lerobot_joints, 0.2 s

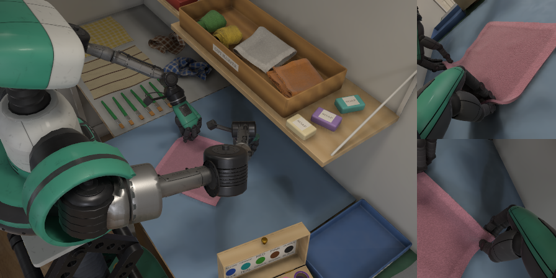R joints 79 11 -117 57 88 -30 14, 561 3 38, -12 -7 -99, 77 63 -13, 0, tips 16 43 122, 20 57 125, 4 56 124, -13 53 121, -27 55 109. L joints 62 47 -94 75 121 -44 -80, 458 178 20, 0 -3 -100, -10 99 -3, 0, tips 15 -37 126, 23 -50 126, 3 -52 127, -12 -47 122, -27 -49 109. Torso joints 349. Base. Camera -26 -653 1092, 38 55 -75, 83 -56 1
{"right_j1.pos": 78.8, "right_j2.pos": 10.7, "right_j3.pos": -116.5, "right_j4.pos": 56.8, "right_j5.pos": 88.0, "right_j6.pos": -29.8, "right_j7.pos": 14.2, "right_grip.pos": 0, "right_thumb_x.pos": 15.8, "right_thumb_y.pos": 42.6, "right_thumb_z.pos": 122.5, "right_index_x.pos": 20.5, "right_index_y.pos": 57.4, "right_index_z.pos": 124.8, "right_middle_x.pos": 4.0, "right_middle_y.pos": 55.9, "right_middle_z.pos": 123.9, "right_ring_x.pos": -12.9, "right_ring_y.pos": 53.3, "right_ring_z.pos": 121.3, "right_little_x.pos": -27.0, "right_little_y.pos": 54.7, "right_little_z.pos": 109.1, "left_j1.pos": 62.5, "left_j2.pos": 47.3, "left_j3.pos": -94.2, "left_j4.pos": 75.2, "left_j5.pos": 120.7, "left_j6.pos": -43.8, "left_j7.pos": -80.3, "left_grip.pos": 0, "left_thumb_x.pos": 15.1, "left_thumb_y.pos": -36.6, "left_thumb_z.pos": 125.5, "left_index_x.pos": 23.0, "left_index_y.pos": -49.8, "left_index_z.pos": 125.5, "left_middle_x.pos": 2.8, "left_middle_y.pos": -51.6, "left_middle_z.pos": 127.3, "left_ring_x.pos": -12.3, "left_ring_y.pos": -47.0, "left_ring_z.pos": 121.8, "left_little_x.pos": -27.1, "left_little_y.pos": -49.1, "left_little_z.pos": 109.3, "t1.pos": 348.7, "forward.pos": 0.0, "left.pos": 0.0, "turn_left.pos": 0.0}

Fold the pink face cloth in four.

{"right_j1.pos": 80.0, "right_j2.pos": 12.2, "right_j3.pos": -117.6, "right_j4.pos": 59.9, "right_j5.pos": 85.4, "right_j6.pos": -28.4, "right_j7.pos": 17.6, "right_grip.pos": 0, "right_thumb_x.pos": 16.7, "right_thumb_y.pos": 52.6, "right_thumb_z.pos": 118.5, "right_index_x.pos": 20.1, "right_index_y.pos": 49.5, "right_index_z.pos": 122.0, "right_middle_x.pos": 4.1, "right_middle_y.pos": 54.3, "right_middle_z.pos": 123.2, "right_ring_x.pos": -12.9, "right_ring_y.pos": 53.2, "right_ring_z.pos": 121.3, "right_little_x.pos": -27.1, "right_little_y.pos": 55.3, "right_little_z.pos": 109.1, "left_j1.pos": 63.4, "left_j2.pos": 46.7, "left_j3.pos": -94.1, "left_j4.pos": 74.8, "left_j5.pos": 120.1, "left_j6.pos": -47.1, "left_j7.pos": -82.2, "left_grip.pos": 0, "left_thumb_x.pos": 16.8, "left_thumb_y.pos": -59.9, "left_thumb_z.pos": 116.8, "left_index_x.pos": 20.2, "left_index_y.pos": -38.4, "left_index_z.pos": 121.0, "left_middle_x.pos": 4.4, "left_middle_y.pos": -41.7, "left_middle_z.pos": 122.1, "left_ring_x.pos": -12.3, "left_ring_y.pos": -46.9, "left_ring_z.pos": 121.8, "left_little_x.pos": -27.1, "left_little_y.pos": -49.0, "left_little_z.pos": 109.3, "t1.pos": 348.8, "forward.pos": -0.1, "left.pos": 0.0, "turn_left.pos": 0.0}
